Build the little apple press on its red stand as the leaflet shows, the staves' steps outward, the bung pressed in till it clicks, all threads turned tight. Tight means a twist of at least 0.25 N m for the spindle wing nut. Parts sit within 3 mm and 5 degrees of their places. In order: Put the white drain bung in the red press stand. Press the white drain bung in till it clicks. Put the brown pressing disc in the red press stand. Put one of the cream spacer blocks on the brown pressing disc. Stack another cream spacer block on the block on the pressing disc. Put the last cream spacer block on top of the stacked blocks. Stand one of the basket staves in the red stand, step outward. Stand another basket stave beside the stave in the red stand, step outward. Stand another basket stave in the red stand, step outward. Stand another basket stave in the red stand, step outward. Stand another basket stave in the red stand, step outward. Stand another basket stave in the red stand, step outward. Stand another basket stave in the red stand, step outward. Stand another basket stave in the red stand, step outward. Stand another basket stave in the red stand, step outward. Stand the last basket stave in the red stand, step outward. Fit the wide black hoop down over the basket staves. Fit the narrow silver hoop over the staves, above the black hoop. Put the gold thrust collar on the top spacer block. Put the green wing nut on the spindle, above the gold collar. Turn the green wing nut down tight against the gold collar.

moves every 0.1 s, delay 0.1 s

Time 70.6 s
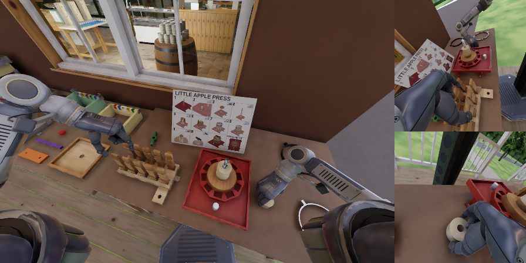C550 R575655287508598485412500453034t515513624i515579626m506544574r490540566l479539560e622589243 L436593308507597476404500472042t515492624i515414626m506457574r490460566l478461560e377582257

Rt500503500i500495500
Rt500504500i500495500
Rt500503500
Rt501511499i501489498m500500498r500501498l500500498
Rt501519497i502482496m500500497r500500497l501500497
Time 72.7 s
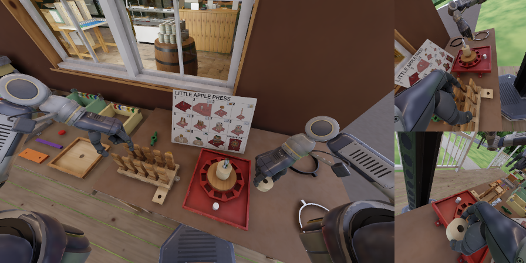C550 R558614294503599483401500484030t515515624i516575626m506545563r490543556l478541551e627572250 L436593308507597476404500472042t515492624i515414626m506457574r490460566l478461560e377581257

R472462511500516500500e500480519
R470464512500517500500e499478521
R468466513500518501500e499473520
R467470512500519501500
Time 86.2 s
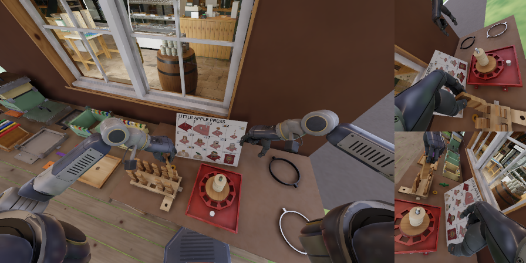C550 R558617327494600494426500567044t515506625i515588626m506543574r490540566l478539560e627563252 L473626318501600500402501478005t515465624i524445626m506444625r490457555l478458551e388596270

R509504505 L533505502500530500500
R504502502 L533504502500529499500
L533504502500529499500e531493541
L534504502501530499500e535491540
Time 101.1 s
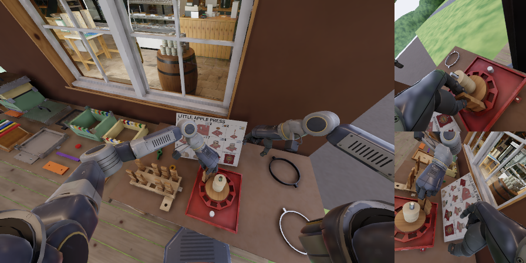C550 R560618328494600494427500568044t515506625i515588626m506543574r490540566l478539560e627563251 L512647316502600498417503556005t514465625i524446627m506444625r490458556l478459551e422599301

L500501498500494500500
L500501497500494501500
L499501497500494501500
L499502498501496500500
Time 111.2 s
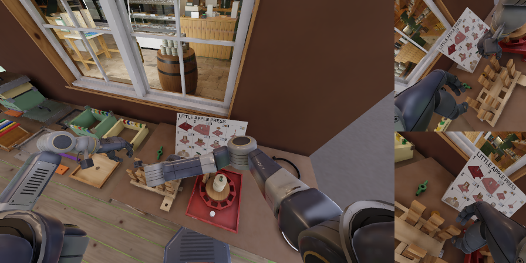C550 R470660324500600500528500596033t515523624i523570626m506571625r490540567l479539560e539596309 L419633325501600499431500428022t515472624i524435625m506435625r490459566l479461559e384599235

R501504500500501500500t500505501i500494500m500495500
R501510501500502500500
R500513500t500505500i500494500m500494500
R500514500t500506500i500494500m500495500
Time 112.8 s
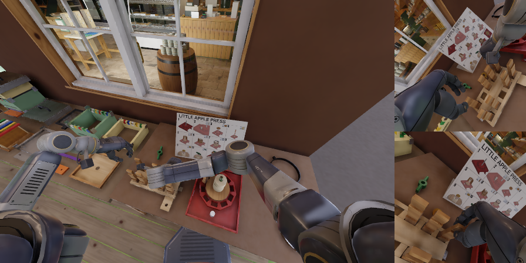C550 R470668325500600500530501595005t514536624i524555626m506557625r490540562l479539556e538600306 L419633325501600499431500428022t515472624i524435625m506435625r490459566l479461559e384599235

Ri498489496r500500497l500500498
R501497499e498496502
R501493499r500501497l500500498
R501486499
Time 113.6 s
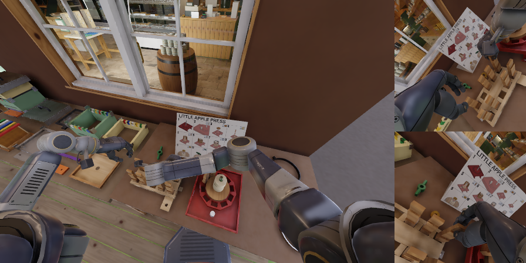C550 R470657324500600500528500596005t515536625i524555626m506557626r490541557l479541552e540594310 L419633325501600499431500428022t515472624i524435625m506435625r490459566l479461559e384599235

R512465499500485500500t503519493m500491495r500501499l500501499e523482512
R516468499500479500500e533482511
R519471498500474500500e541481509
R521473498500471500500e547478506
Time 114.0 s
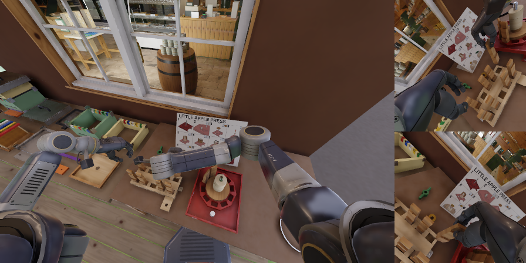C550 R475642324500600500501500600005t515536625i524555626m507556625r490542556l478542551e555586315 L419633325501600499431500428022t515472624i524435625m506435625r490459566l479461559e384599235

R522475498500470500500e550479501
R522475498500470501500e553478496
R522475498500469501500e553477491
R522475499500469500500e551476487
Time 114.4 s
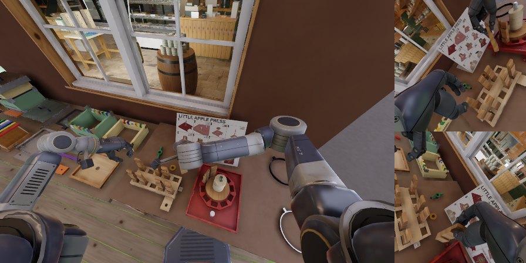C550 R485631324500600501456499590005t515536625i524555626m507556625r490542556l478542551e578576314 L419633325501600499431500428022t515472624i524435625m506435625r490459566l479461559e384599235

R522475499500470500500e548477483
R522475498499469501500e542475480
R522476498499469501500
R522478499500469501500
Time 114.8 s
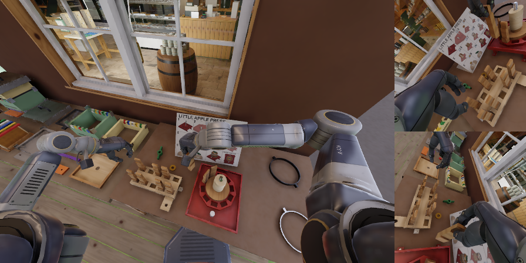C550 R494620324500600500420500559005t515536625i524555626m507556625r490542556l478542551e597565305 L418633325501600499431500428022t515472624i524435625m506435625r490459566l479461559e384599235

R522480500500469501500
R521482500500469501500t504519493r500501500
R521485499500469501500
R521489498500468500500
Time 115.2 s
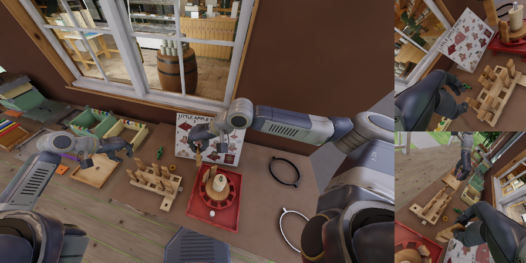C550 R504612324499600500401499517005t515536625i525555626m507556625r490543556l478542551e605566298 L418633325501600499431500428022t515472624i524435625m506435625r490459566l479461559e383599235

R521492498500468500500
R521492497500468500500e496507503
R522493497500469500500e493501506
R522493498500469500500e491500508
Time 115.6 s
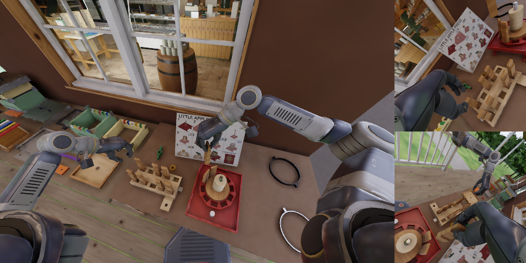C550 R513608323498600500405498469005t516536625i525555626m507556625r490543556l478542551e604570299 L418633325501600499431500428022t515472624i524435625m506435625r490459566l479461559e384599235

R522492499499469500500e489499510
R522492499500469500500e487495512
R521493498500469499500e487493512
R520495498500470499500e489491510
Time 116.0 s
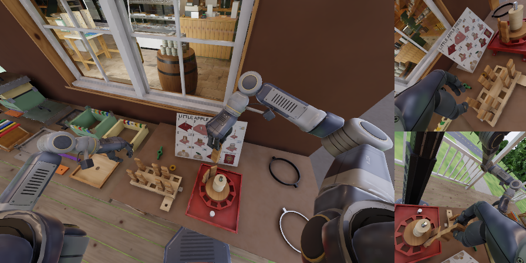C550 R523604323498600499430498429005t516536625i525555626m507556625r490543556l478542551e599569303 L418633325501600499431500428022t515472624i524435625m506435625r490459566l479461559e383599235

R519499498500472500500e490484509
R517508498500476500500e494480506
R513519498500482499500e496485504 L501500498
R509530499500488499500e495492503
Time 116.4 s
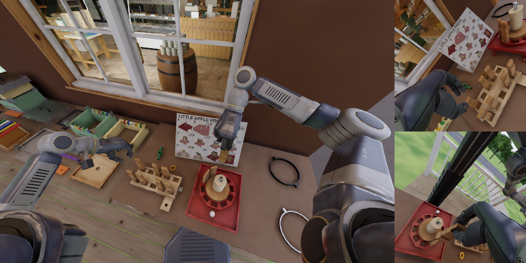C550 R530607323499600498462498407005t516536625i525555626m507556625r490543556l478542551e597562305 L418633325501600499431500428022t515472624i524435625m506435625r490459566l479461559e384599235

R506539499500493500500e497502502
R503547499e496517502
R501550499e496525501
R501549498e496524500
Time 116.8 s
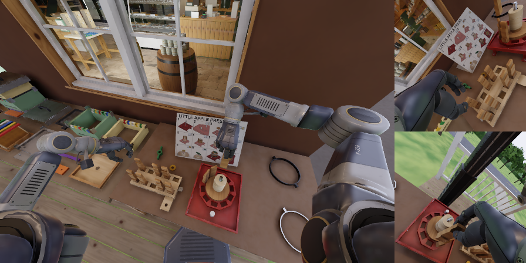C550 R532625323500600497471497404005t516536625i525555626m507556625r490543556l478542551e596568306 L419633325501600499431500428022t515472624i524435625m506435625r490459566l479461559e384599234

R501544498
R500535499
R500527499
R501518499
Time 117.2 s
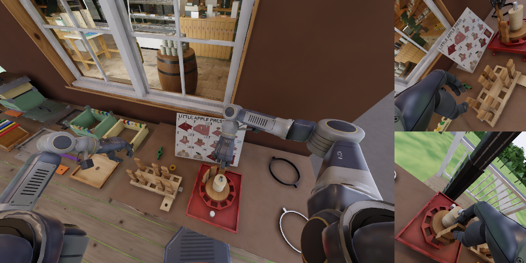C550 R532644323500600497471497404005t516536625i525555626m507556625r490543556l478542551e594577305 L418633325501600499431500428022t515472624i524435625m506435625r490459566l479461559e384599234

R501509498
R500503499
hold
hold
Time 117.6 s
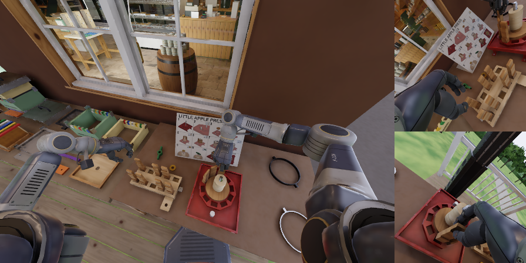C550 R532648323500600497471497404005t516536625i525555626m507556625r490543556l478542551e593578305 L418633325501600499431500428022t515472624i524435625m506435625r490459566l479461559e384599234

hold
R501500499
R501501499501501500500e500497501
R501502499501503499500
R501502500501504499500
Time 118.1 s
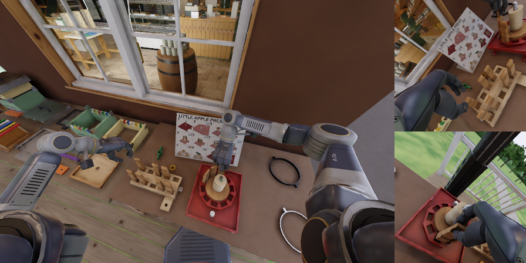C550 R532648323500600498469498405005t516536625i525555626m507556625r490543556l478542551e594578305 L418633325501600499431500428022t515472624i524435625m506435625r490459566l479461559e384599235

R500503500501503500500
R500503499
R501504499
R501504499
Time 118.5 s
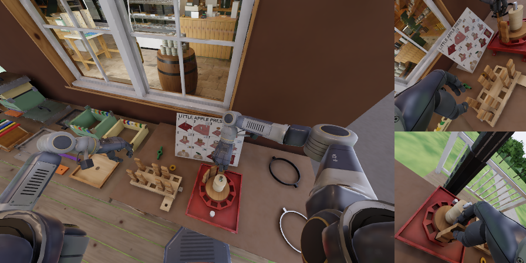C550 R532650323500600499466499406005t516536625i525555626m507556625r490543556l478542551e594579305 L418633325501600499431500428022t515472624i524435625m506435625r490459566l479461559e384599235

R501504499
R501505499
R501505499t504520493m499492497
R500504499
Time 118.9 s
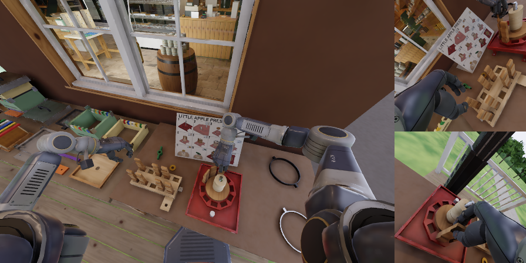C550 R532652323500600499466499406005t516536625i525555626m507556625r490543556l478542551e593580304 L418633325501600499431500428022t515472624i524435625m506435625r490459566l479461559e384599235

R500504498
R500505498
R501504499
R501503499
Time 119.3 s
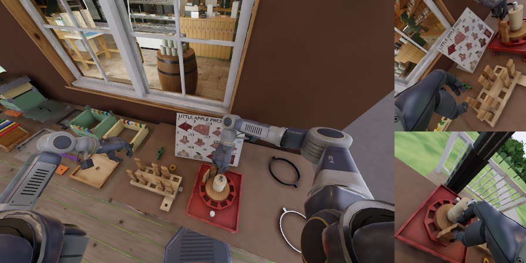C550 R532654323500600499466499406005t516536625i525555626m507556626r490543556l478542551e593581304 L418633325501600499431500428022t515472624i524435625m506435625r490459566l479461559e384599234

hold
hold
hold
R501500499t502510497i498494498m499496498 L504496499500503500500
Rt500501500i500499500m500499500 L508493499500506500500
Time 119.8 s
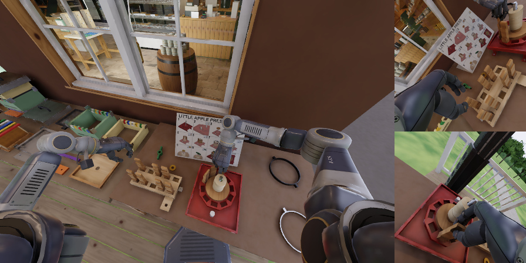C550 R532655323500600499466499406005t516536625i525555626m507556626r490543556l478542551e593582304 L419633325501600499431500428022t515472624i524435625m506435625r490459566l479461559e383599235

Rt500499500i500501500m500502500 L513489499500510500500
Rt500498500i500503500m500503500 L518485500500515500500
R500497500t500497500i500504500m500504500 L522481500500519500500e492485525
R500493499t500493499i500510499m500508499r500499502l500499501 L525478500500521500500
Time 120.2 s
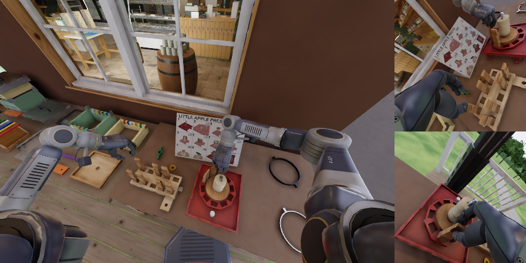C550 R532655323500600499466499406010t516533625i525558626m507559626r490543556l478542551e593581304 L425627325501600499418500442022t515472624i524435625m506435625r490459566l479461559e381594243

R501487499t500488499i499513499m500512499r500500504l501497503e501492502 L524479499501520500500
R501481499500501500500t500491500r500499504l501498505e503488502 L521483499501517500500
R499474498500502500500r500497504l500499503e505488500 L515488499500512500500
R498470498500504500500t500499500i500501500r500497504l500500502e506487499 L509492499500507500500
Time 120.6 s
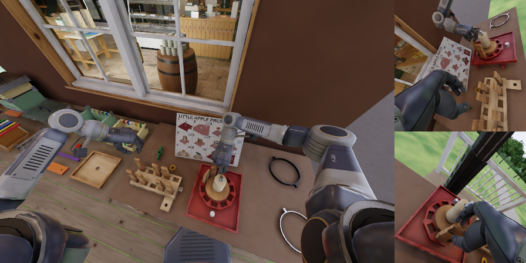C550 R532648323500600499465499406033t515523625i524571625m507571625r490542560l479539555e595577304 L435619325500600500405500468022t515472624i524435625m506435625r490459566l479461559e380589253

R494472497500508500500r500499505l500500502e507487498 L504496499500503500500
R490476496500513500500
R486483496500520499500l500500502
R482490495500524500500
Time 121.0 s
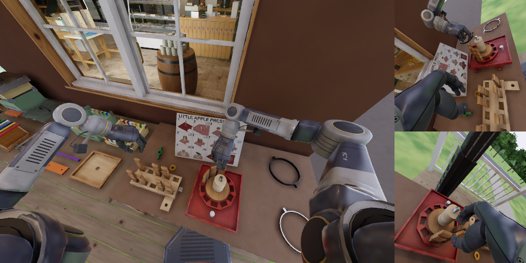C550 R528637322501600499451500413034t516523624i524571625m507571625r490540565l478539557e598573303 L436618325500600500404500472022t515472624i524435625m506435625r490459566l479461559e380589255

R480495494500527500500l500500502e511501491
R479498493500529500500l501500502e511499491
R478500493500530500500
R477500493500531500500
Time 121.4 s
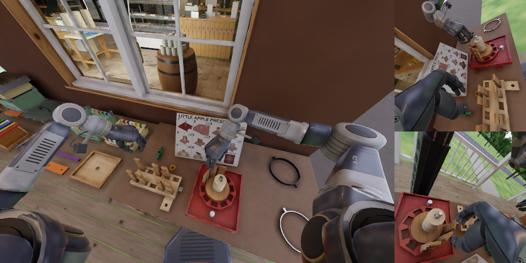C550 R519635320501600499419500441034t516523624i524571625m507571625r490540566l479539559e603573299 L436618325500600500404500472022t515472624i524435625m506435625r490459566l479461559e380589254

R478500493500530500500e508495494
R478500494501530500500
R478500494501531500500
R478500493500530500500
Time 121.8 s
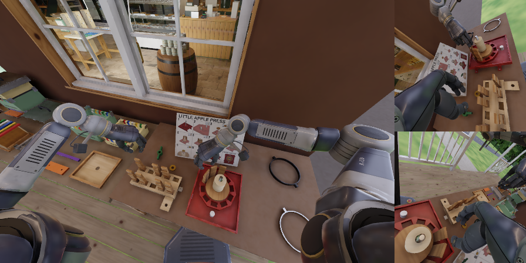C550 R509635318501600500401501484034t516523624i524571625m507571625r490540566l479539560e604569298 L436618325500600500404500472022t515472624i524435625m506435625r490459566l479461559e380589255

R479501493500528500500e490484511
R480502493500527500500e490508508
R479505493500528500500e489534505
R479509494500530500500e482545505
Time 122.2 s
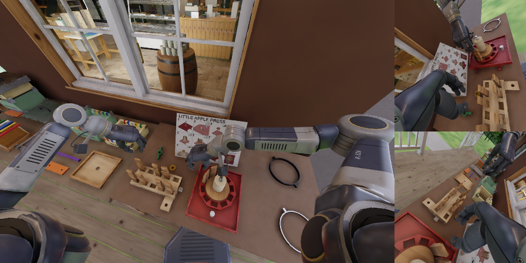C550 R499636315501600499404501527034t516523624i524571625m507571625r490540566l479539560e600572302 L436618325500600500404500472022t515472624i524435625m506435625r490459566l479461559e380589255

R478511495501530500500
R477513495501531500500
R478515495501531500500
R478517494501531500500
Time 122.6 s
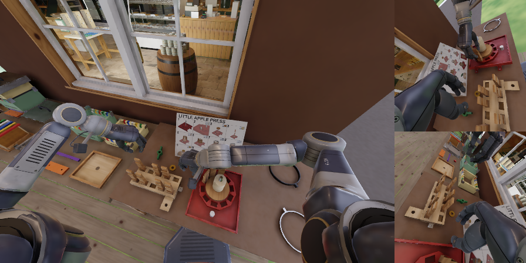C550 R489642313500600499426501567034t516523624i524571625m507571625r490540566l479539560e585592304 L436618325500600500404500472022t515472624i524435625m506435625r490459566l479461559e380589255

R478517494501531499500e449533502
R478517494501530499500e447527500
R478517495501530499500e447524496
R479517494500530499500e447517495
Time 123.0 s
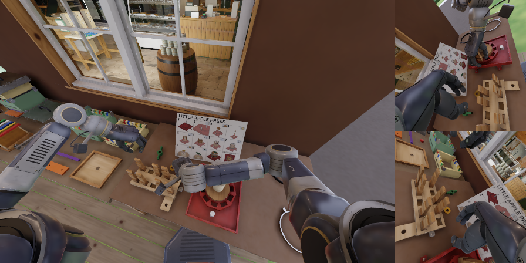C550 R479649311500600500464500593034t516523624i524571625m507571625r490540566l479539560e562606303 L436618325500600500404500472022t515472624i524435625m506435625r490459566l479461559e380589255

R479516494500530500500e448511494
R480516494501529500500e451509491
R483514494501525500500e458507489
R486510495501520500500
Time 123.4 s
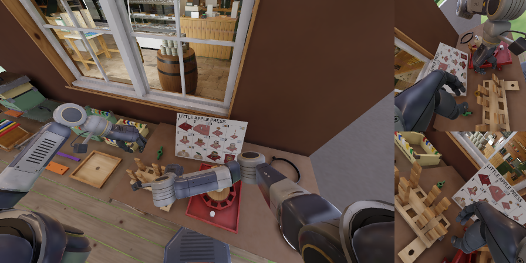C550 R469657308500600500509500600034t516523624i524571625m507571625r490540566l479539560e541610299 L436618325500600500404500472022t515472624i524435625m506435625r490459566l479461559e380589255

R490507496500514500500
R494505497500509500500
R497503498500505501500
hold
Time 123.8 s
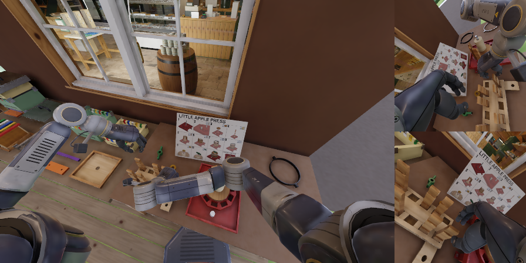C550 R465660307500600500528500596034t516523624i524571625m507571625r490540566l479539560e534611296 L436618325500600500404500472022t515472624i524435625m506435625r490459566l479461559e380589255

hold
R501504500500501500500t499501500i500498500m499499500
R501509501t499505500i500495500m499496500
R501513501501501500500i500495500
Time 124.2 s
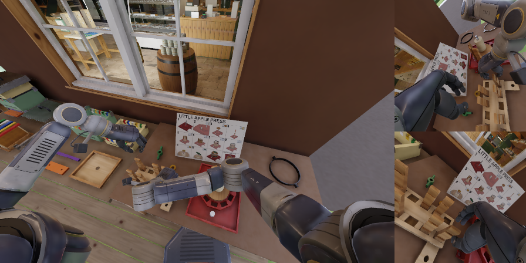C550 R465662307500600499530501595032t515523624i524570625m506571625r490540566l479539560e534612296 L436618325500600500404500472022t515472624i524435625m506435625r490459566l479461559e380589255

R501514500t500504500i500495500m500496500
R501511499t500504500i500495500m500496500
R501508499t500504500i500495500m500496500
R501504499t500504500i500495500m500496500
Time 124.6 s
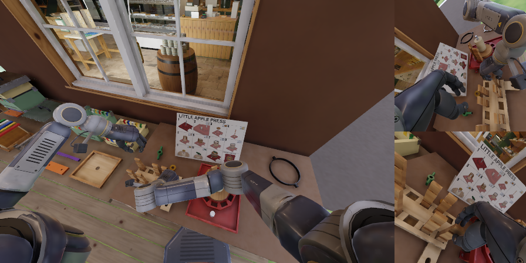C550 R465667308500600500530500595020t515529624i524563626m506565625r490540566l479539560e534613294 L436618325500600500404500472022t515472624i524435625m506435625r490459566l479461559e380589255

Rt500504500i500494500m500496500
Rt500504500i500494500m500496500
Rt500504500i500494500m500496500
R501500499t500504500i500494500m500496500
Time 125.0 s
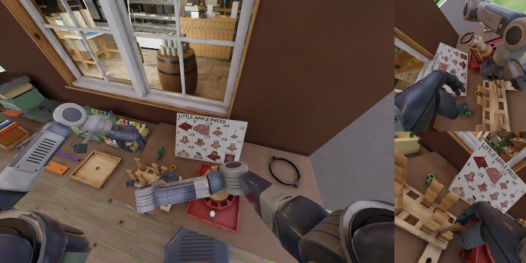C550 R465668308500600500530500595010t515533624i524556626m506560625r490540566l479539560e534613294 L436618325500600500404500472022t515472624i524435625m506435625r490459566l479461559e380589255

Rt500499500i500499499m500496500
R501500499m500496501
Ri499500499m500495500
Rt501507498i499496499m500500499
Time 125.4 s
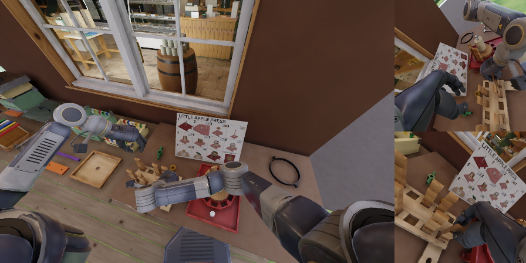C550 R465668308500600500530500595009t515532625i524555625m506556626r490540566l479539560e534613294 L436618325500600500404500472022t515472624i524435625m506435625r490459566l479461559e380589255

Rt501514496i498493498m500498497r500500498l500500498
Rt502520494i498491497m500495496r500500497
Rt502519494i498490497m500492496l501500497
Ri498490496r500500497
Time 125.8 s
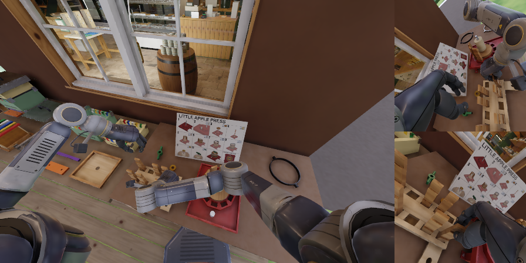C550 R465668308500600500530500595005t514535624i524554626m506557625r490540564l479539558e534613294 L436618325500600500404500472022t515472624i524435625m506435625r490459566l479461559e380589255

Rr500500497l501500497
Rr500500497
R501499499t503518494r500500497l500500498
R501497499r500500497l500500498
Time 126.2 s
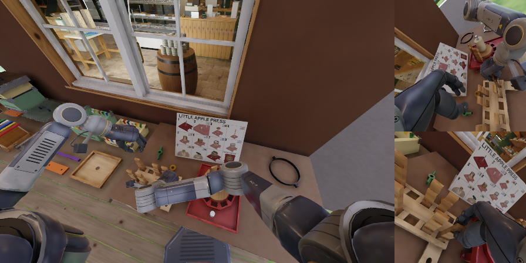C550 R465668308500600500530500595005t514535624i524554625m507557625r491540560l479539555e534613294 L436618325500600500404500472022t515472624i524435625m506435625r490459566l479461559e380589255

R501493499
R501487499r499501498l500501498e499494505
R501480499e498492507
R501471499500496500500e501491509
